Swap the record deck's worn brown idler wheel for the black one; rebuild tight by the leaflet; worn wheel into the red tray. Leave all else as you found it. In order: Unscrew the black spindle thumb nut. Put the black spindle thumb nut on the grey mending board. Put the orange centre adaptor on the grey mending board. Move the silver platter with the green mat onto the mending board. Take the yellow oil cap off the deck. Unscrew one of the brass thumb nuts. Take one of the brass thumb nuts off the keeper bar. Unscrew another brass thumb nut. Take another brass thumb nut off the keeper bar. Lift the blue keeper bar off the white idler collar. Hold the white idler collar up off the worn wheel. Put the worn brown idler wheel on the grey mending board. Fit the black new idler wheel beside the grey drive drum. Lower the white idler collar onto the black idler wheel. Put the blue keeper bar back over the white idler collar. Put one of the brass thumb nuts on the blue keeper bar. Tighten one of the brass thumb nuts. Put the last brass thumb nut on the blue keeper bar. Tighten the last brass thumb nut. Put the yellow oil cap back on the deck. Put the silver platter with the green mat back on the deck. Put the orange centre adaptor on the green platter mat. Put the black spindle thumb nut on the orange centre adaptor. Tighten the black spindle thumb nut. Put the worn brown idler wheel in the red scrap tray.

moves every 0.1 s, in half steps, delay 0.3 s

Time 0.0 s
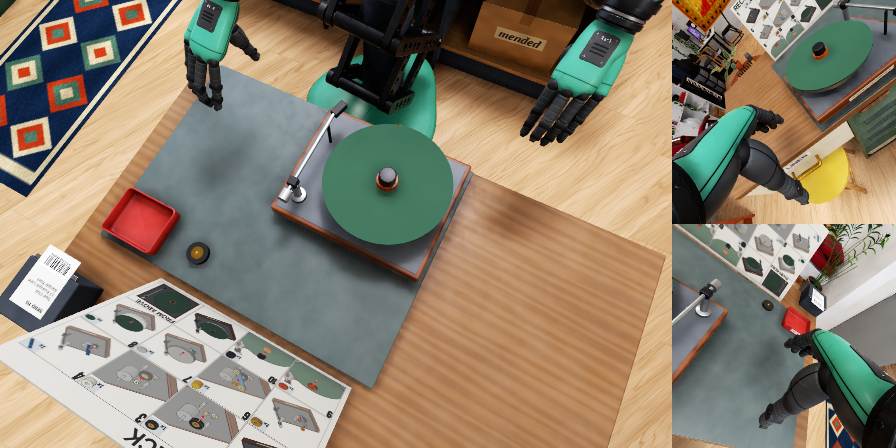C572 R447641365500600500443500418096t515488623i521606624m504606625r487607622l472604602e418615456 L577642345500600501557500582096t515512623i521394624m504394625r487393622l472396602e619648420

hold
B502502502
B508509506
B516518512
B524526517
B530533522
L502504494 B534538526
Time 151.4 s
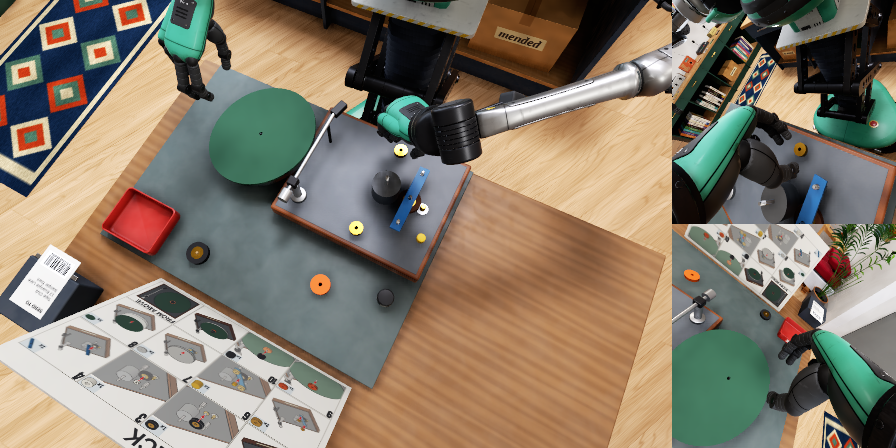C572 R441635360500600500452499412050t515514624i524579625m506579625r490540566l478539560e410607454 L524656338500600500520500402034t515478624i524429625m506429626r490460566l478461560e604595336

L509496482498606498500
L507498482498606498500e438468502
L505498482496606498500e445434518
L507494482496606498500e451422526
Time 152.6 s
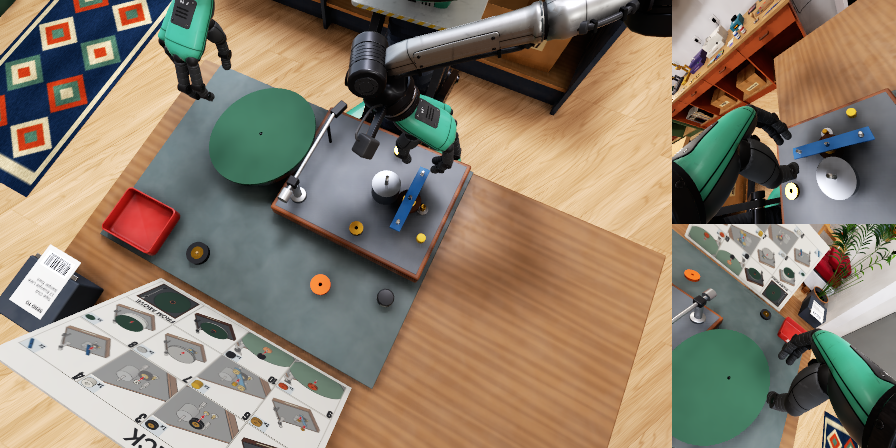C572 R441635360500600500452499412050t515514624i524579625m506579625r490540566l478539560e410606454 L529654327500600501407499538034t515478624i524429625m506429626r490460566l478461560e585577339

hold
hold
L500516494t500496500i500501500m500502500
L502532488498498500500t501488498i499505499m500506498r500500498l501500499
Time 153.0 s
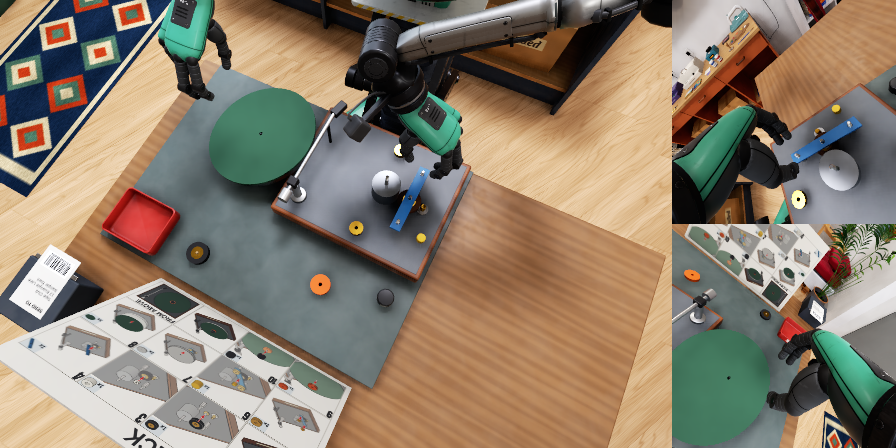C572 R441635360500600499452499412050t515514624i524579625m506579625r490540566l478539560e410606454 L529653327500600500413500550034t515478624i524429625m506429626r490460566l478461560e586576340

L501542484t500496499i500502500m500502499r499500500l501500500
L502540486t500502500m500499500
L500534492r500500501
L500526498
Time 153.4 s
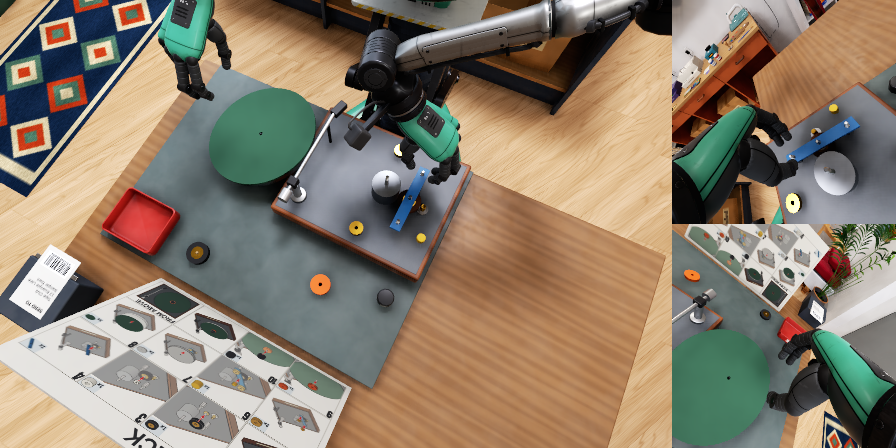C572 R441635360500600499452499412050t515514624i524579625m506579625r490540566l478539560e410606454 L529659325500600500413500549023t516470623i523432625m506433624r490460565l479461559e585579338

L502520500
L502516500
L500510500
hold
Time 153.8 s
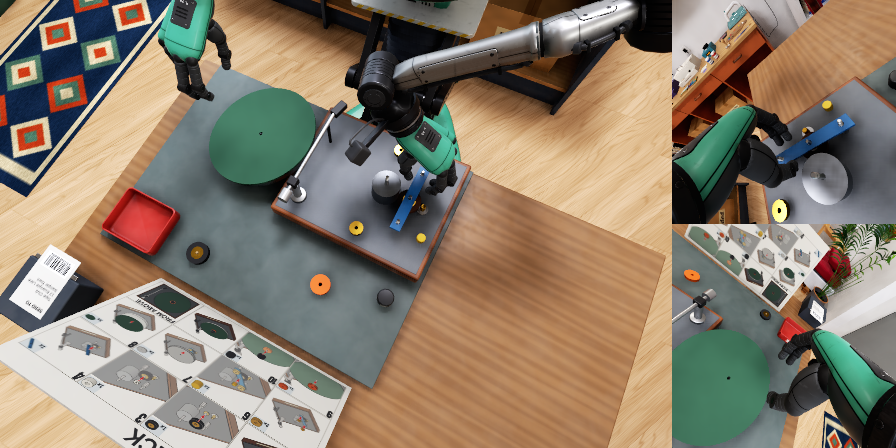C572 R441635360500600499452499412050t515514624i524579625m506579625r490540566l478539560e410606454 L529665324500600500413500549030t515475624i524431625m506431625r490460566l479461560e584582337

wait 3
Lt500497500i500502500m500502500
L500500500t500495500i500504500m500504500
Li500504500m500504500
Lt500496500i500504500m500505500
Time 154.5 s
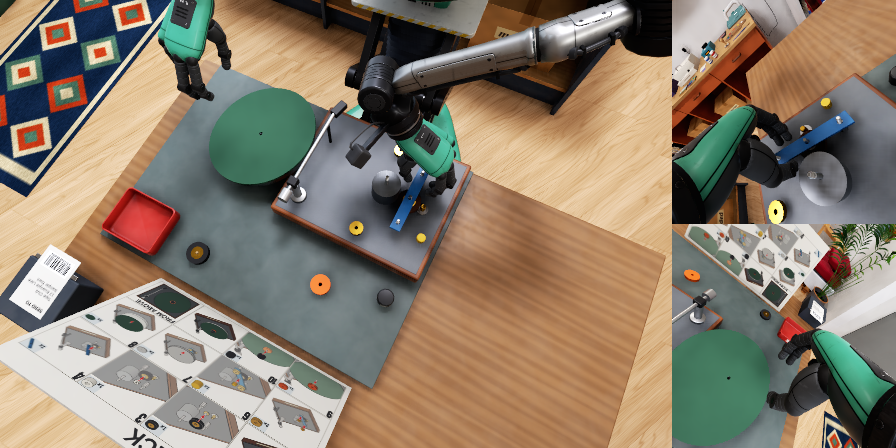C572 R441635360500600499452499412050t515514624i524579625m506579625r490540566l478539560e410606454 L529666324500600500413500549030t515475624i524431625m506431625r490460566l479461560e584582337

Lt500501500i500504500m500505500
Li500505500m500505500
Li500505500m500505500
Li500505500m500505500
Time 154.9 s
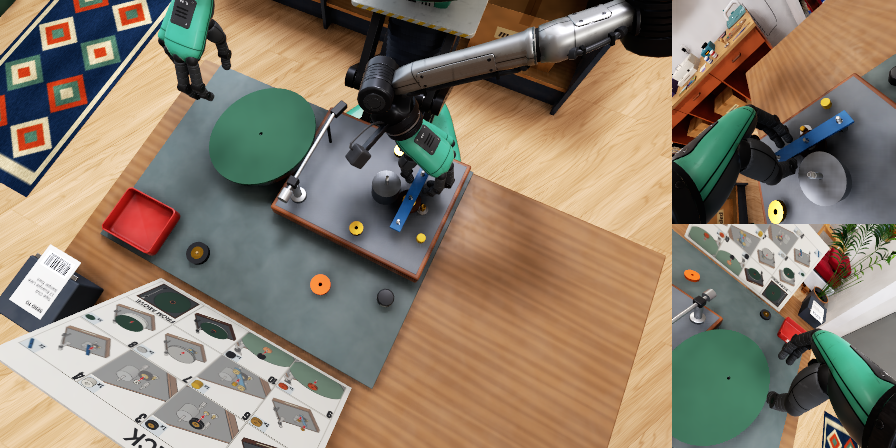C572 R441635360500600499452499412050t515514624i524579625m506579625r490540566l478539560e410606454 L529666324499600499413500549020t515471624i524436625m506436625r490460566l479461560e584582337

Lt500499500i500501500m500501500
Lt500492498i499502499m500501499r500500499l500500499
Lt501485496i499505498m500504497r500500497l500500497
Lt501481495i499507497m499507496
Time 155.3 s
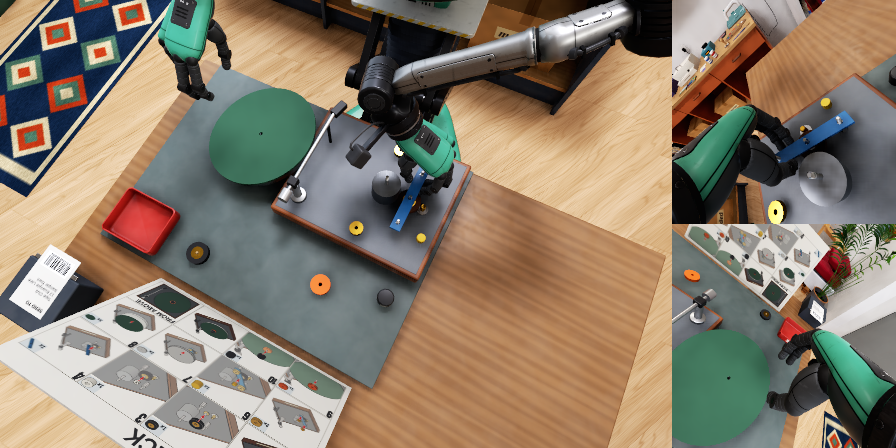C572 R441635360500600499452499412050t515514624i524579625m506579625r490540566l478539560e410606454 L529666324500600499413500549018t515474624i524441626m506441626r490460566l479461560e584582337

Lt502484495i499508497r500500497l501500497
L502498502496500502500t502484496i498509497m499508497r500500497l501499498
L502496502492500506500l501499498
L502494502492498510500r500500497l500500498
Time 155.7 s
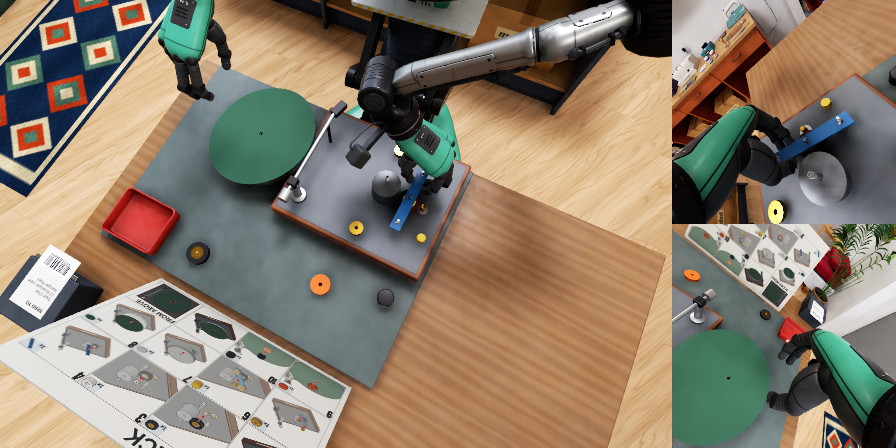C572 R441635360500600499452499412050t515514624i524579625m506579625r490540566l478539560e410606454 L529666324499600500413500549015t515471624i524441625m506440625r490460563l479461557e584582337

L502494502492500510500
L502492502492500508500r500499497l500500498
L502492500492500506500
L500488500492500504500
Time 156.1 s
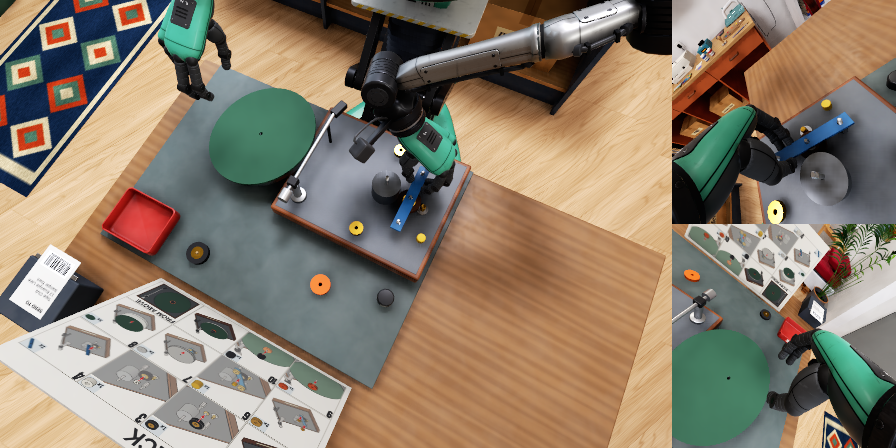C572 R441635360500600499452499412050t515514624i524579625m506579625r490540566l478539560e410606454 L529666324496600496413498549015t515471624i523441625m506441625r490460560l479460555e585582337

L500486502494500502500t501483495r499499499l500499499
L500482502
L502480502
L502478500r500499499l500499499
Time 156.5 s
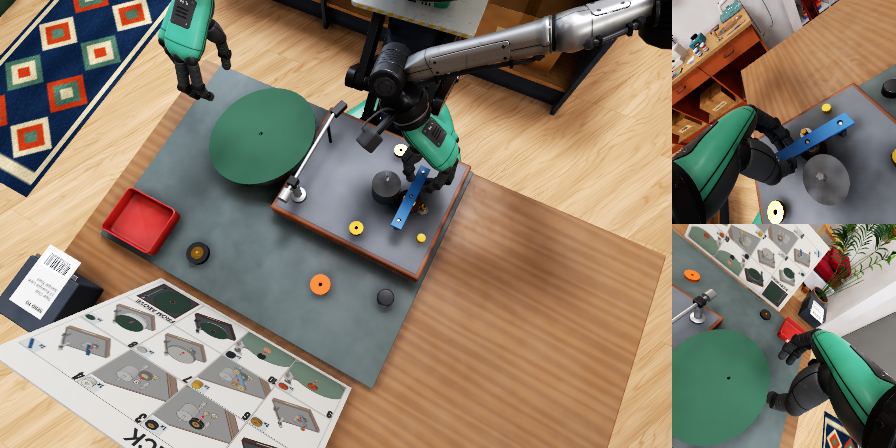C572 R441635360500600499452499412050t515514624i524579625m506579625r490540566l478539560e410606454 L529664323490599489413497549015t515471624i523441625m506441625r490459558l479460553e588580338

L500480500
L500486500
hold
hold
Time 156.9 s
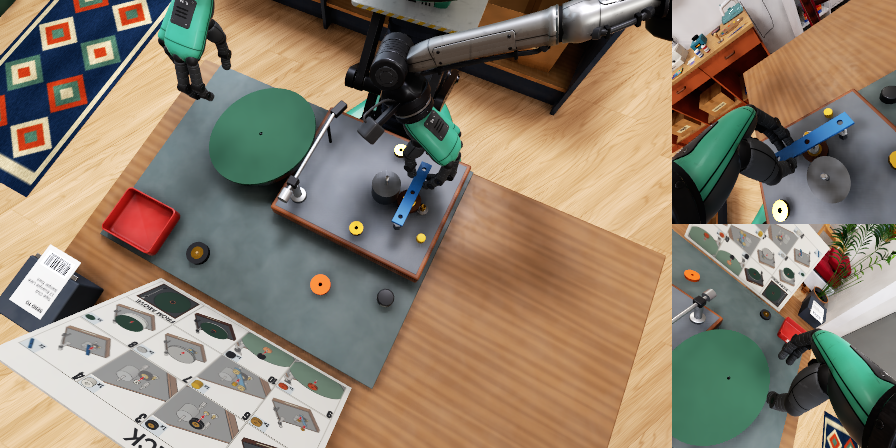C572 R441635360500600499452499412050t515514624i524579625m506579625r490540566l478539560e410606454 L529660324490599489413497549015t515471624i523441625m506441625r490458557l478459552e589579338

hold
L516500511
L535500525502500500500
L549498534504500498500e542494509
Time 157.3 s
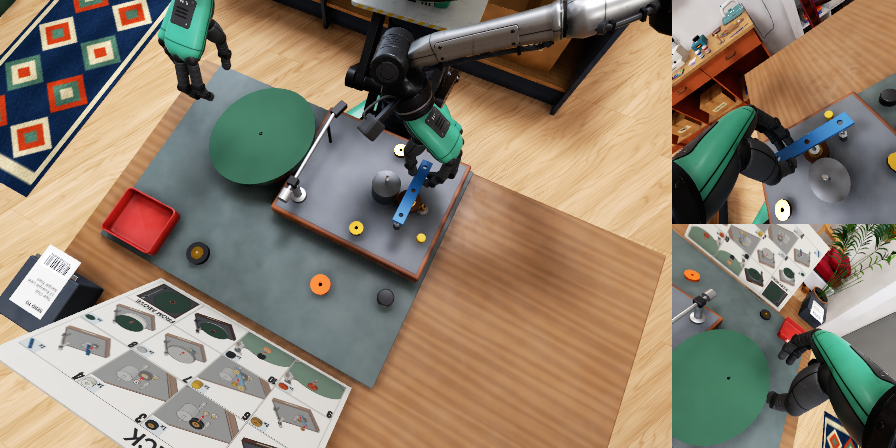C572 R441635360500600499452499412050t515514624i524579625m506579625r490540566l478539560e410606454 L529659324490599489413497549015t515471624i523441625m506441625r490458556l478458551e590578339

L555498536506500498500e546492513
L557498538506500496500
L557500538506500496500
L555504536
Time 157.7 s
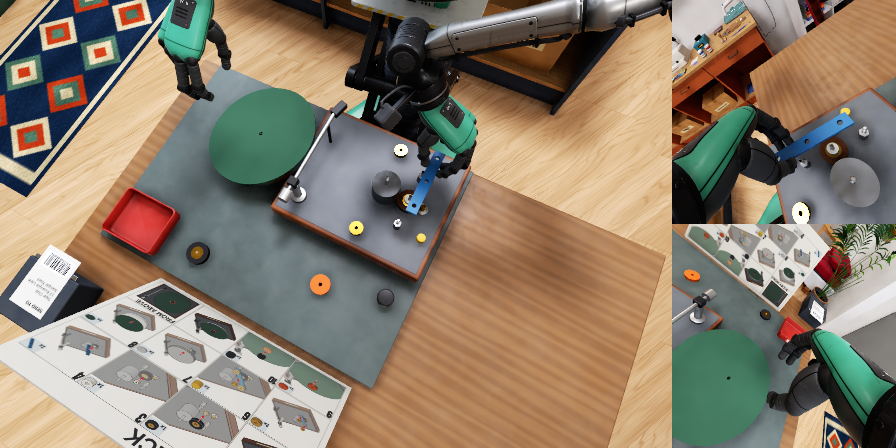C572 R441635360500600499452499412050t515514624i524579625m506579625r490540566l478539560e410606454 L538658330491599491413497549015t515471624i523441625m506441625r490458556l478458551e597577340

L553512534504500496500
L543530529504500496500
L531546521504500498500
L516546511
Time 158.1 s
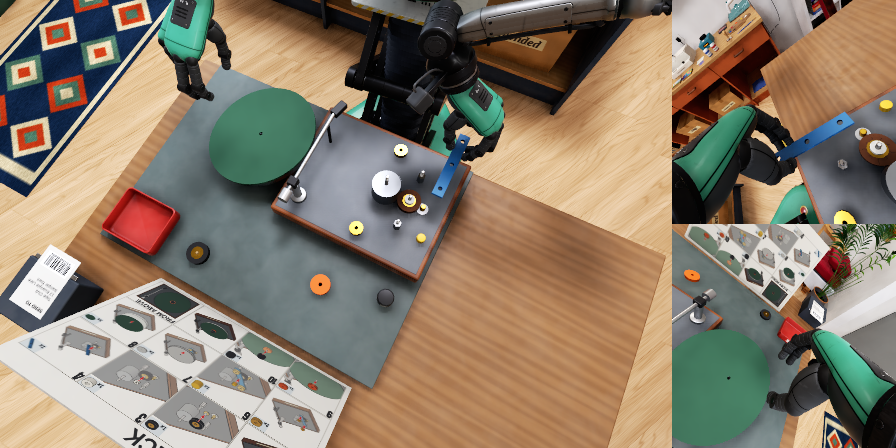C572 R441635360500600499452499412050t515514624i524579625m506579625r490540566l478539560e410606454 L549659337493600494413497549015t515471624i523441625m506441625r490458556l478458551e606578342

L506536504
L500524500
L500518500
L500514500
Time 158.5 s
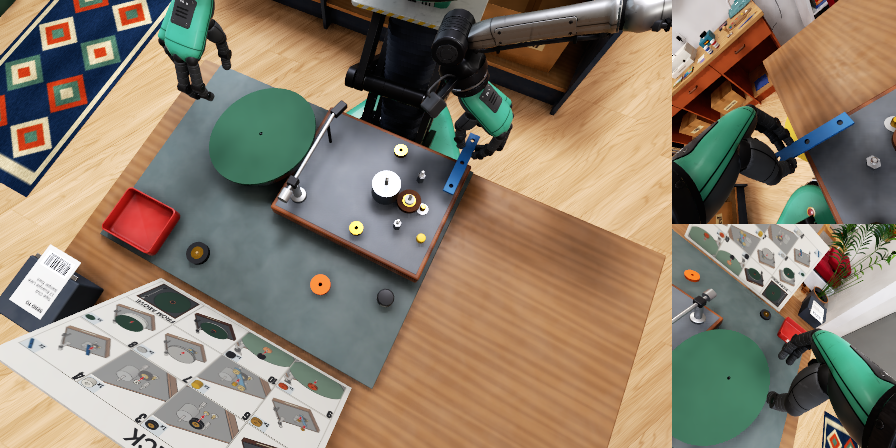C572 R441635360500600500452499412050t515514624i524579625m506579625r490540566l478539560e410606454 L554668340494600496413497549015t515471624i523441625m506441625r490458556l478458551e609583341

L500512500e490496498
Le492496500
hold
L500500500
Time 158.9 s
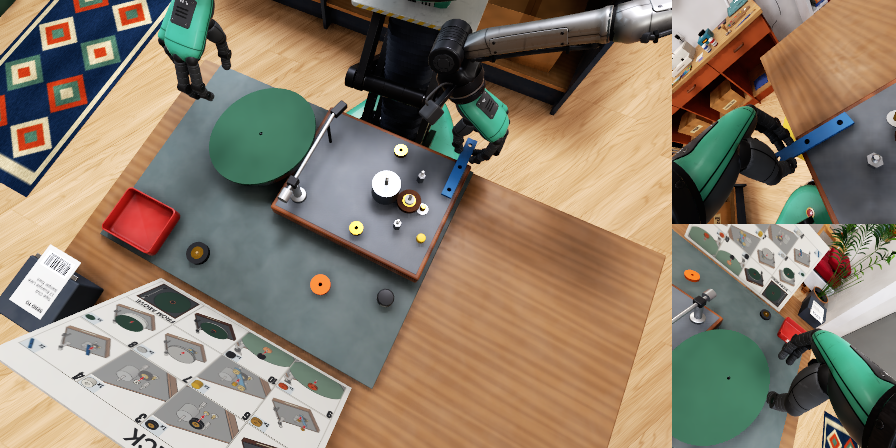C572 R441635360500600499452499412050t515514624i524579625m506579625r490540566l478539560e410606454 L554671340494600496413497549015t515471624i523441625m506441625r490458556l478458551e607583340

hold
Lt501487497i499506498m500506498r500499500
Lt500496499i500502499m500502499
Lt500501500i500499500m500499500r500501500
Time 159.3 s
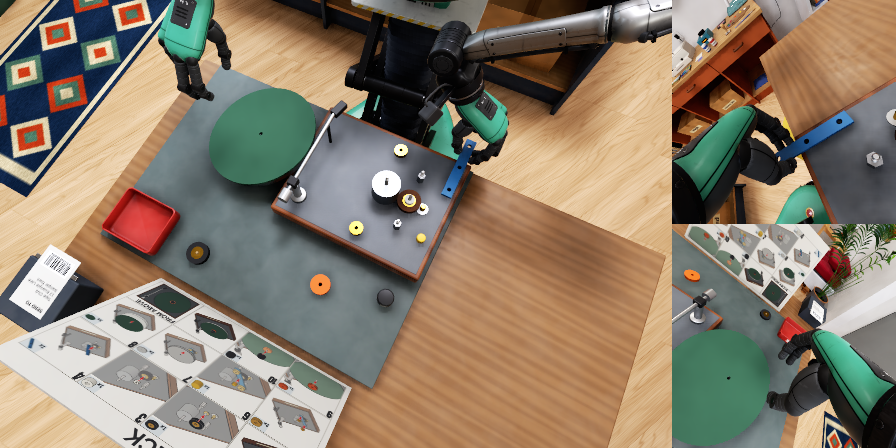C572 R441635360500600499452499412050t515514624i524579625m506579625r490540566l478539560e410606454 L554672340494600496413497549015t515471624i523441625m506441625r490458556l478458551e607583340

Lt500501500i500499500r500501500
Lt500501500i500498500m500498500
Lt500502500i500497500m500498500
Lt500505500i500493500m500493500r500500501l500501501
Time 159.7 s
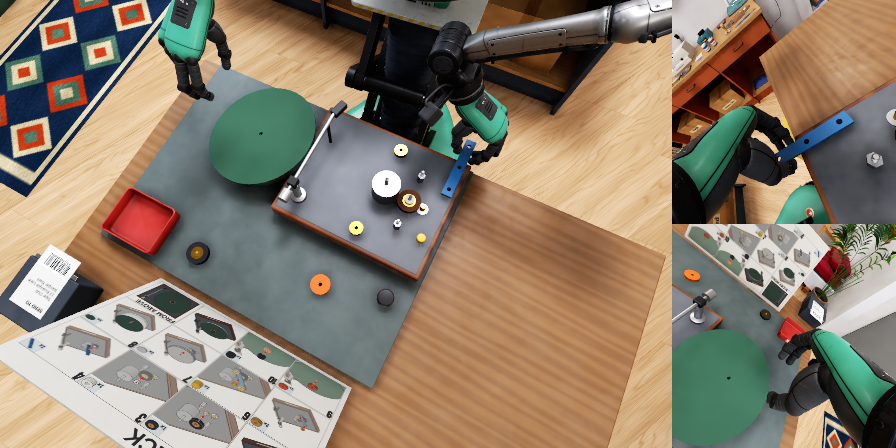C572 R441635360500600499452499412050t515514624i524579625m506579625r490540566l478539560e410606454 L554672340494600496413497549019t515473624i523440625m506439625r490458556l478458551e607583340

Lt500506500i500492500m500492500r500502503l500500503
Lt500502500m500493500r500501506l500501504
Ll501503504
L500496502r500500503l501502504
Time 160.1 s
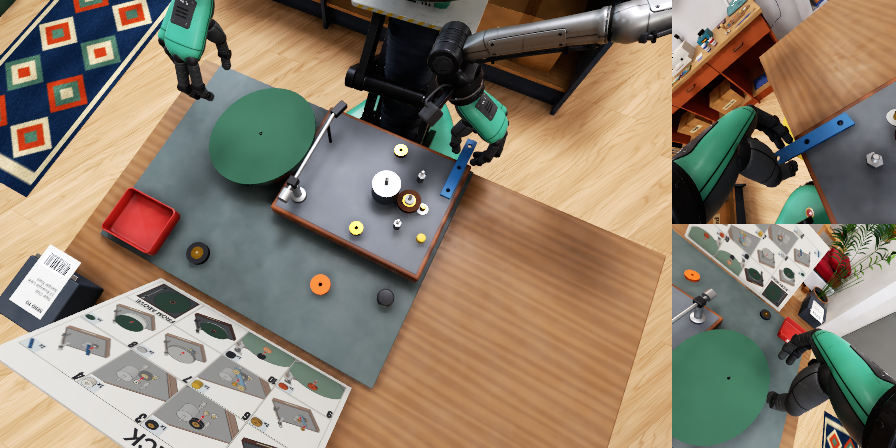C572 R441635360500600499452499412050t515514624i524579625m506579625r490540566l478539560e410606454 L554672340494600496413497549029t514477624i523433625m506433625r490459558l478459552e607583340

L500480502r500500502l501501504
L500460500500502500500r500500502
L498444498500506498500r500500502
L494438496502514498500r500500502l500500501
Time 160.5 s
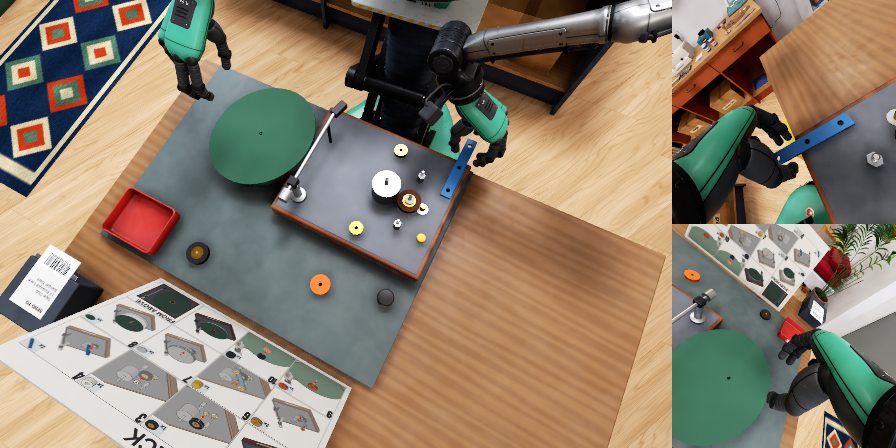C572 R441635360500600500452499412050t515514624i524579625m506579625r490540566l478539560e410606454 L554670340494600496413497549032t515477624i523430625m506430625r490460563l479461558e607583341

L484444493502534496500
L476454489502550494500r500500501
L474466487502554492500
L478478489502544494500e504486510
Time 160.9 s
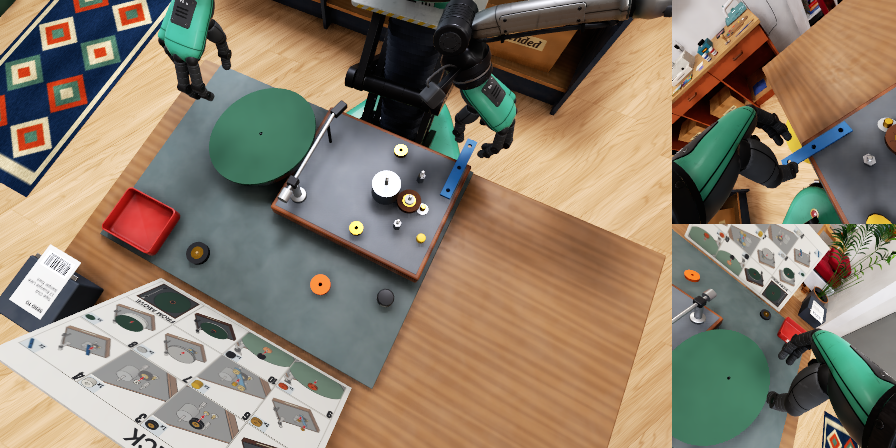C572 R441635360500600499452499412050t515514624i524579625m506579625r490540566l478539560e410606454 L553660340495600497417497555032t515477624i523430625m506430625r490460565l479461559e611580343

L486488492500526496500
L496496498500510498500
hold
L500500500
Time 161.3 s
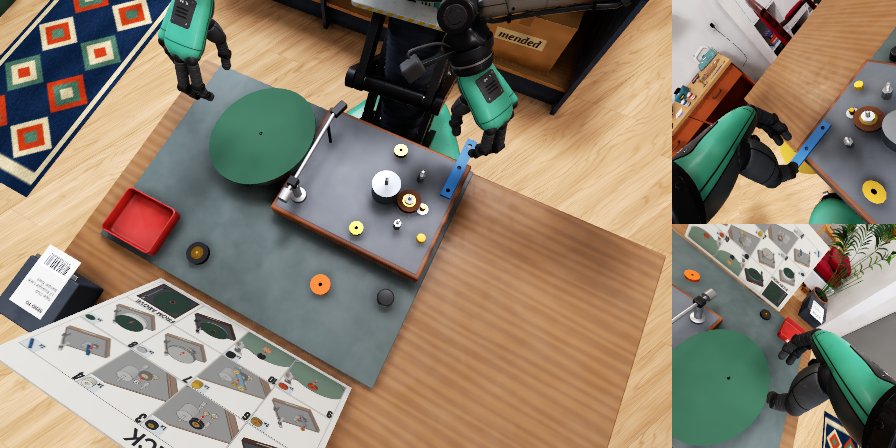C572 R441634360500600499452499412050t515514624i524579625m506579625r490540566l478539560e410606454 L548654337499600500441500581032t515477624i523430625m506430625r490460566l479461560e613576346

Li500499500
Lt500503501i500494502m500504498
Lt500514502i498483502m499517487
Lt500526500i495473500m499526467
Lt501529498i493473497m500519462
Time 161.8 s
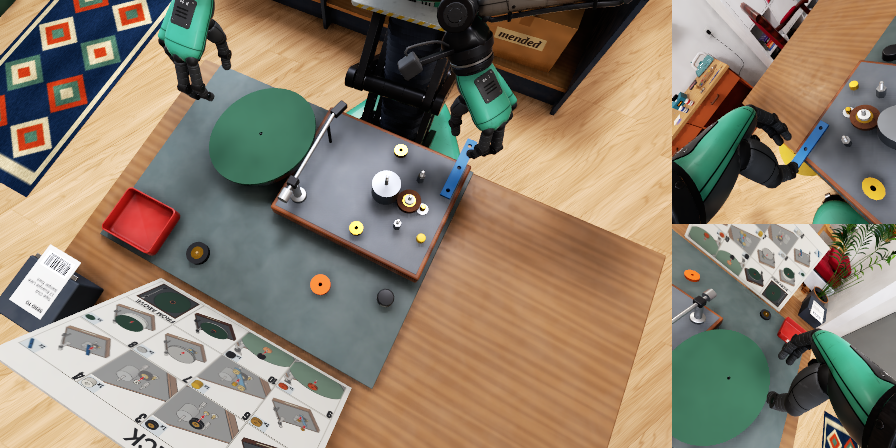C572 R441635360500600500452499412050t515514624i524579625m506579625r490540566l478539560e410606454 L548654337500600500442500581033t515477624i523430625m506430625r490460566l479461560e613576346

Lt501522497i494482496m501508470
Lm501501482
Lt500504499m501501491
Lm500501495
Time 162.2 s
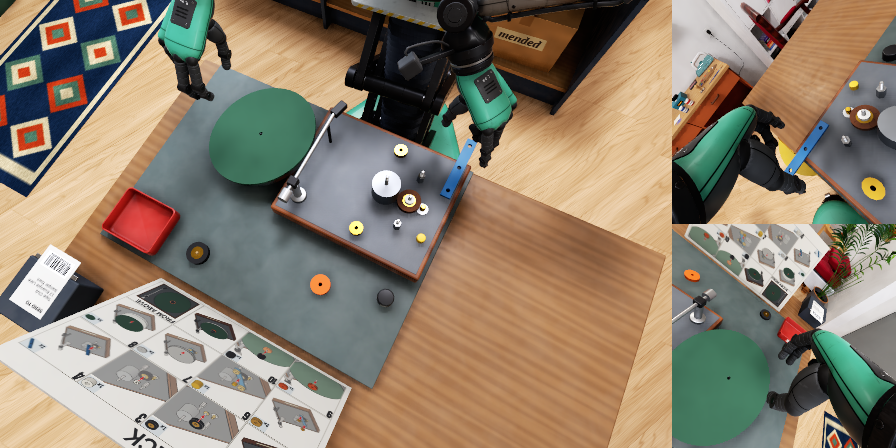C572 R441635360500600499452499412050t515514624i524579625m506579625r490540566l478539560e410606454 L548654337500600500441500581064t515506625i518399625m505456588r490460566l479461560e613576346

Lm500500498
L496498496500504500500t500496501i500504500m500500499
L484498485498512500500t500491501i500509500
L471498473498518498500t500488501i500510500
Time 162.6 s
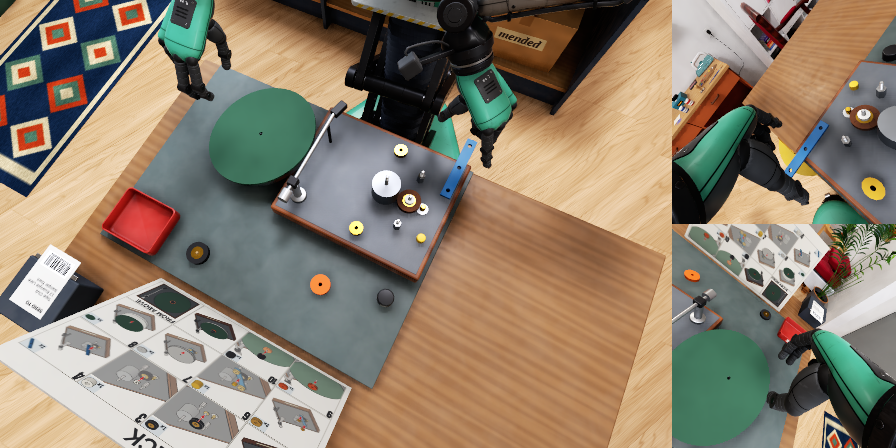C572 R441635360500600499452499412050t515514624i524579625m506579625r490540566l478539560e410606454 L548654337500600500441500581070t515512623i515398625m506457575r490460566l479461560e613576346

L463498467496524498500t500488499i500507498
L459498463496526498500t500489494i500508490
L461498463496526498500t500488488i500512483
L461498463496526500500t501489484i501510484
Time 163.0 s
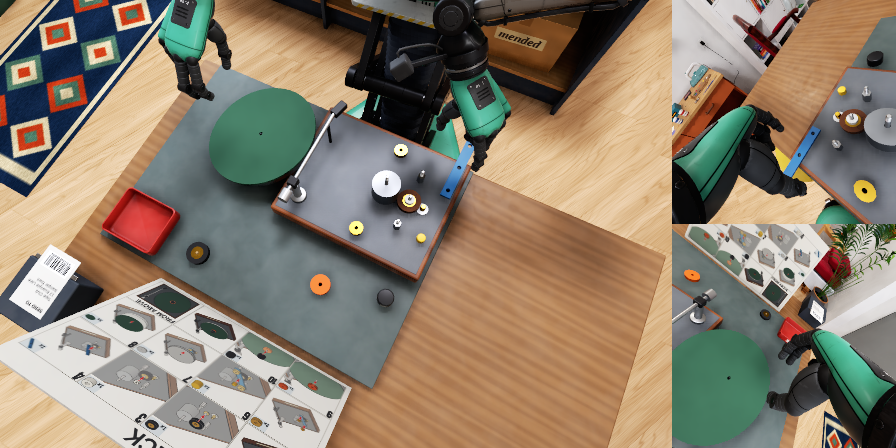C572 R441635360500600499452499412050t515514624i524579625m506579625r490540566l478539560e410606454 L543653333500600499451501587052t515500624i515410625m506457574r490460566l479461560e610576345

L461498463496526500500t501490488i501509492
L461498463496526500500t501488494i501510498
L461496465496526500500t500490498i500505500
L463500467496526500500t500496499i501505500
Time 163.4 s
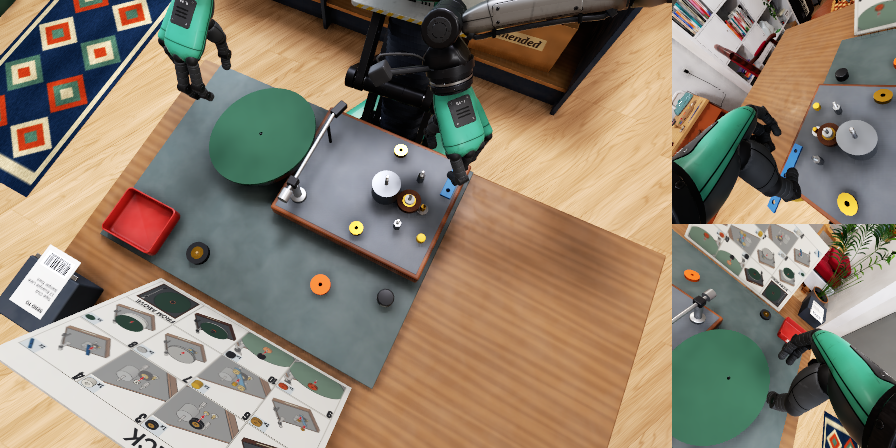C572 R441635360500600499452499412050t515514624i524579625m506579625r490540566l478539560e410606454 L535653325501600497468504595029t517484609i516424608m506457574r490460566l479461560e607576343

L469508471496522500500i500503500e488500496
L477518477496516500500
L488522486t500498500
L496522494498504502500t500499500i500501499
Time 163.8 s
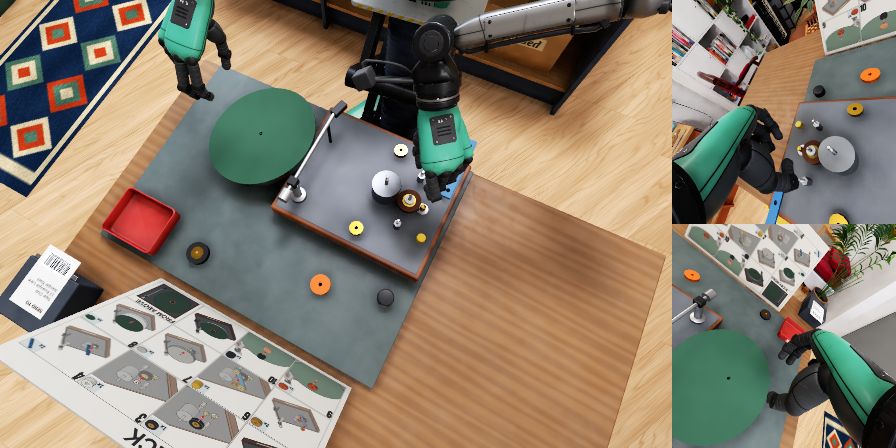C572 R441635360500600499452499412050t515514624i524579625m506579625r490540566l478539560e410606454 L527654318501600494486506599017t517476606i517432608m506457574r490460566l479461560e604577342

Lt500495498i501507497m500500498r500500499l500500499
L500504502t501498500i500501500m500499500r500500501l501500500
L500500502500500500500t501500501i500498501m500500501r500500501
Lt500500501m500500501r500500501
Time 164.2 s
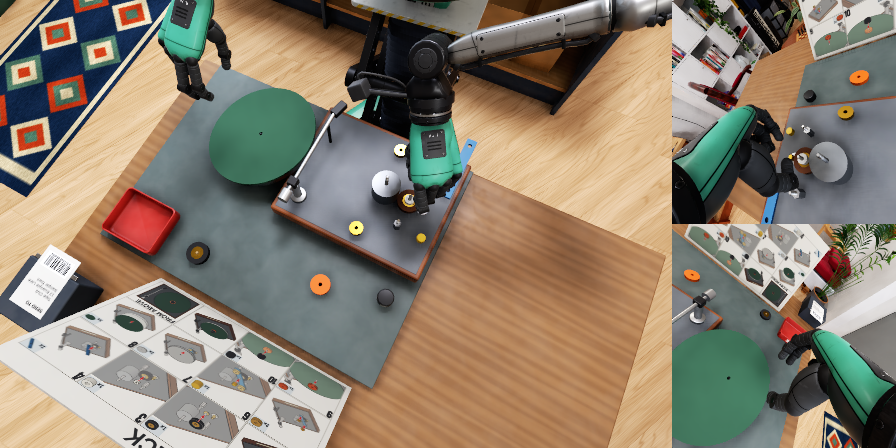C572 R441635360500600499452499412050t515514624i524579625m506579625r490540566l478539560e410606454 L525658316500600493490507599014t517475606i518434607m506457574r490460566l479461559e602578341

L500504500
L500518500
L500532500
L500540500500498498500
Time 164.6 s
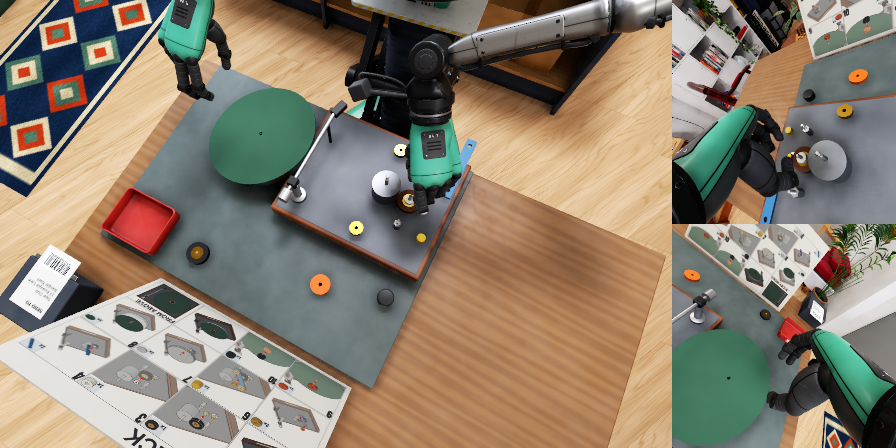C572 R441635360500600499452499412050t515514624i524579625m506579625r490540566l478539560e410606454 L525658316500600493490507599014t517473607i518433608m506456574r490460566l479461560e602578341

L500538500
L500532500
L500524500e498522490
L500518500e502526490
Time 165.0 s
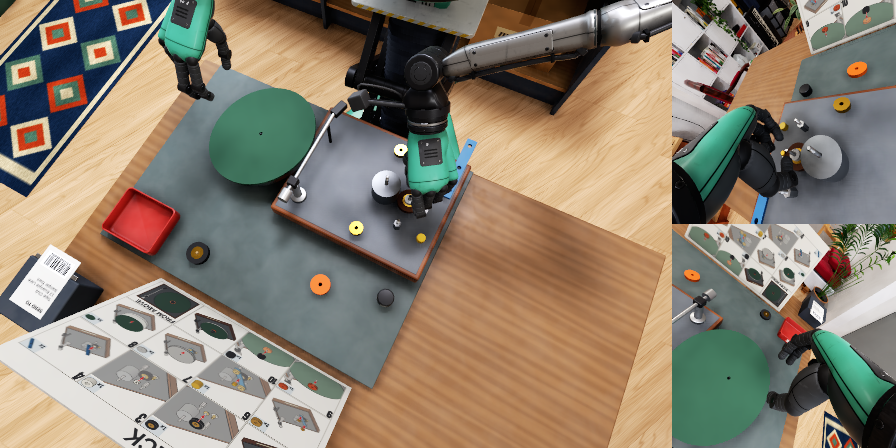C572 R441635360500600499452499412050t515514624i524579625m506579625r490540566l478539560e410606454 L525666316501600493490507599014t517473606i518433608m506456574r490460566l479461560e599581339

L500514500e504522492
L500514500
L500512500
hold
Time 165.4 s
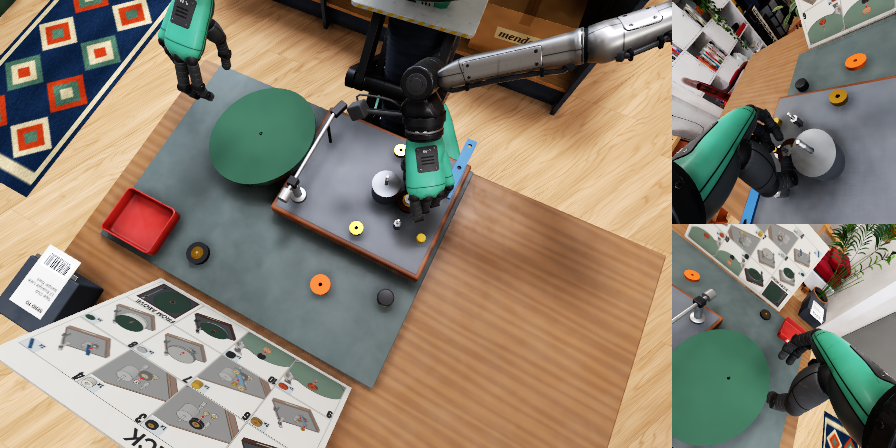C572 R441635360500600499452499412050t515514624i524579625m506579625r490540566l478539560e410606454 L525670316501600493490507599014t517473606i518433608m506456574r490460566l479461560e599585337

hold
hold
Lt501498500i500503500
Lt500495500i500505500
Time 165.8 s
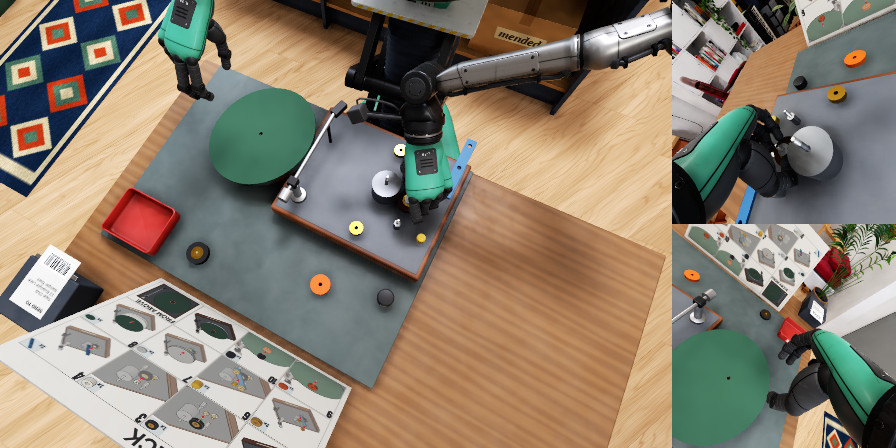C572 R441635360500600499452499412050t515514624i524579625m506579625r490540566l478539560e410606454 L525671316501600493490507599013t517473606i518433608m506456574r490460566l479461560e599586337

Li500505500
Lt500497500i500505500
Li501505500
Lt500504500i500505500
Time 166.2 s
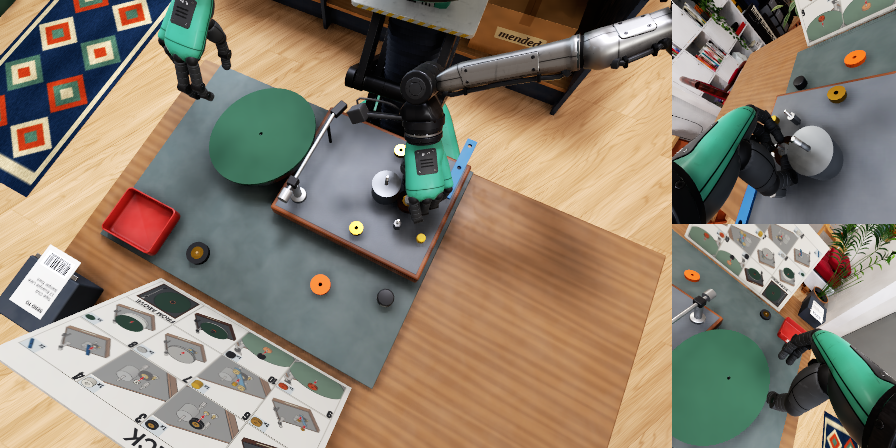C572 R441635360500600499452499412050t515514624i524579625m506579625r490540566l478539560e410607454 L525671316501600493490507599009t517470606i518436608m506457574r490460566l479461560e599586337

Lt500502500i500501499
Lt501498499i501502498m500500499r500500498l500500499
Lt501494498i501504497m500500497r500500497l500500497
Lr500500497
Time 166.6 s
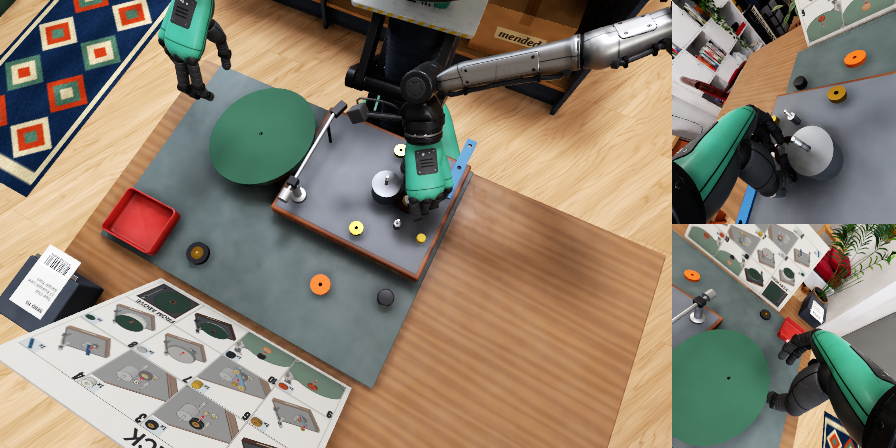C572 R441635360500600499452499412050t515514624i524579625m506579625r490540566l478539560e410607454 L525671316501600493490507599007t517471606i518441608m506457574r490460566l479461560e599586337

Lt500495498i501506497m500500497r500500497l501500497
L500492500m500500497r500500497
L500482500i501507497m500500497r500500497l501499498
L500476500m500500497r500500497l500500498
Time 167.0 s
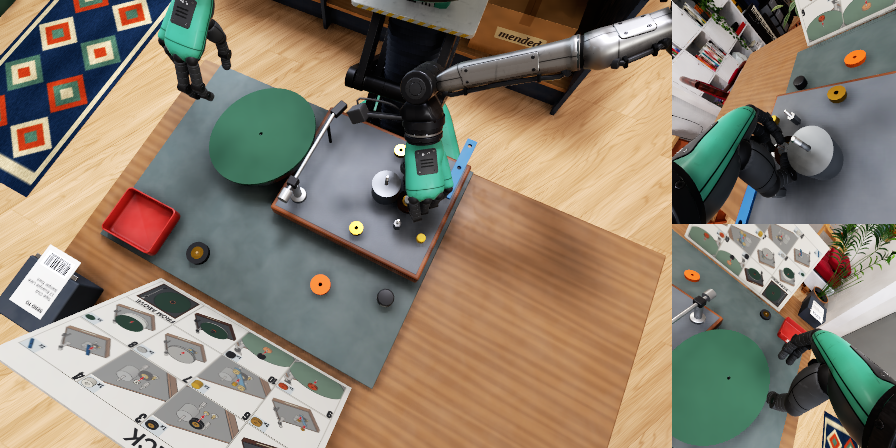C572 R441635360500600499452499412050t515514624i524579625m506579625r490540566l478539560e410607454 L525671316501600493490507599005t518468606i518440607m506456571r490460563l479461557e599586337

L500476500
L500478500m500500497r500499497l500500498
L500478500
L500478500m500500497l500499498
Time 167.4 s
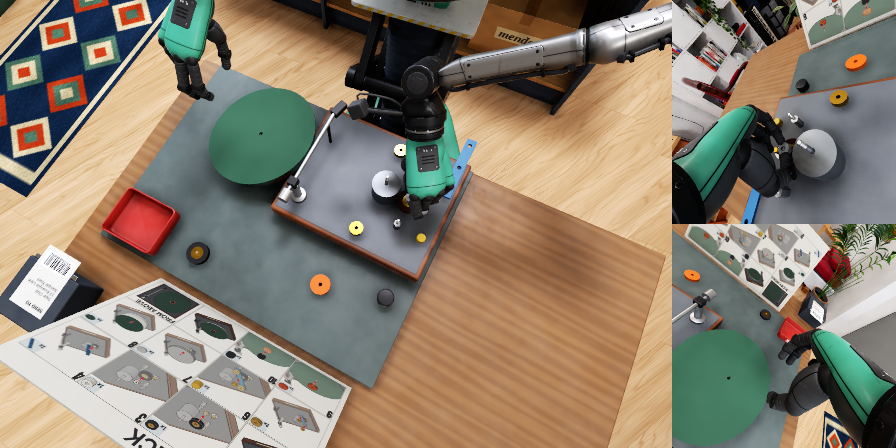C572 R441635360500600499452499412050t515514624i524579625m506579625r490540566l478539560e410607454 L525668316501600493490507599004t518468606i518440608m506456567r491460559l479461554e600585338

L500480500
L500486502i501507497m500499498r499499499l500499499
hold
hold
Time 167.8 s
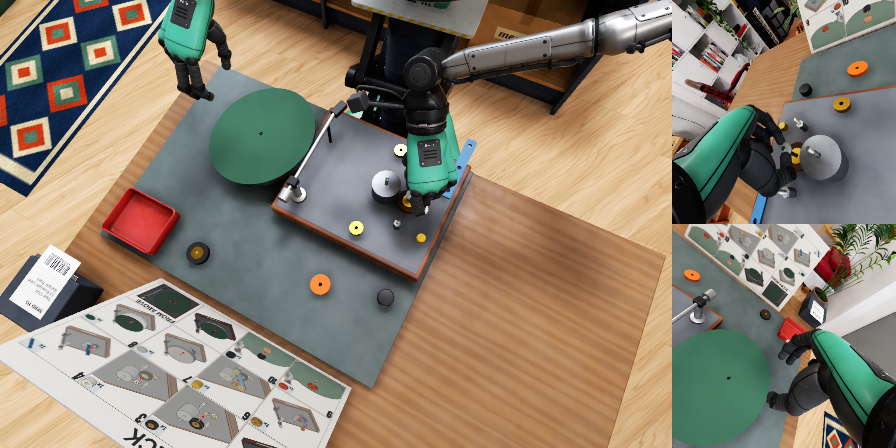C572 R441635360500600499452499412050t515514624i524579625m506579625r490540566l478539560e410607454 L525663316501600493490507599004t518468606i518440608m506456564r491459557l479460552e601583338

Lr500499499l500499499
L500496500
L502480500
L506464498
L518464491
R504500498 L531472483
